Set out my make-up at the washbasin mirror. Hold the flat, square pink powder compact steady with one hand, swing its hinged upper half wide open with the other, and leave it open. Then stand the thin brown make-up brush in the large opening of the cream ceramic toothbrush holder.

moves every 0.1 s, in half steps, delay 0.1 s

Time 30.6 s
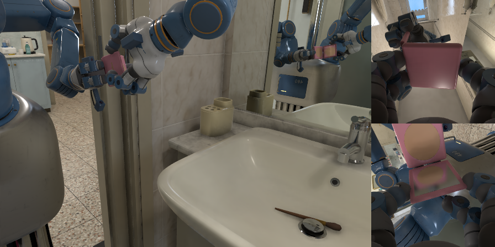C519 R468515381423544546524587457047t500463615i518543617m485522613e466430336 L461522402579476444558499581058t500540615i516460617m486459617e392489489

Li500499500m500499500
Lt500501500i500499500m500499500
Lt500501500i500498500m500498500
Lt500502500i500498500m500498500
Ri493476493 L497500502t500510500i499492500m499492500
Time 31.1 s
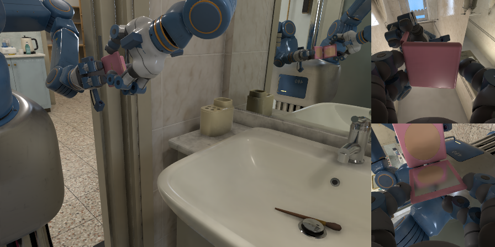C519 R468516381423545546525587457047t500464615i517543618m485522613e466430336 L461522402579476444558500582064t500542616i516456617m486456617e392489489

L493500504t500510500i499490500m499490500
R504498500 L484504509i499490499m498490499
R512496498 L474508515i499492499m499496500
R526498501503496496500 L467510519i499498500m500501500
R539504512506490490500 L465510520i500502500
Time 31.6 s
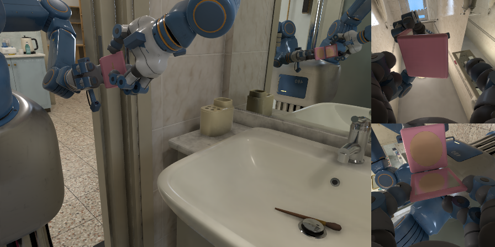C519 R471515381423545546526587458047t500464615i514544618m485522613e467431336 L455523405579476444558500582083t500552616i515446617m485447617e387489492

R547516531509480479500 L475508516
R551530549514470467500t500516495i498475493 Li500503500
R550540564519462460500e536530530 L498500501m500501500
R549544567519460457500
R549544567521460456500
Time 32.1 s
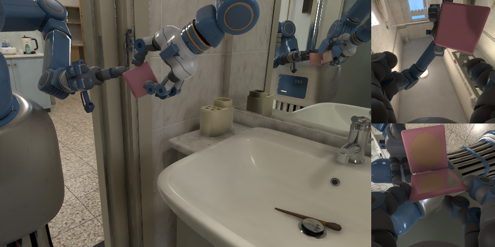C519 R485524394429563531561577481047t500464615i515544618m485522613e476438344 L452524407579476444558500582081t500552616i515449617m485449617e384489493

R549542567521460456500
R549542567519460457500
R549544567519460457500
R549544567521460456500
R550544564521460456500
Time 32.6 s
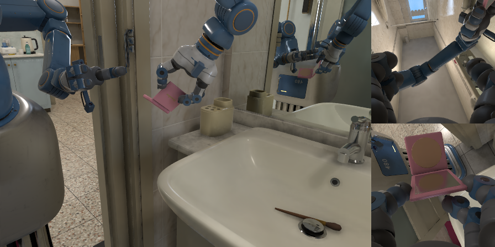C519 R497535411446582521584550519047t500464615i515543618m485522613e482444353 L452524407579476444558500582080t500552616i515449617m485449617e384489493

R548542565519462457500
R546544566519464460500
R542546566516468463500
R536548567513474470500
R529550568511478475500
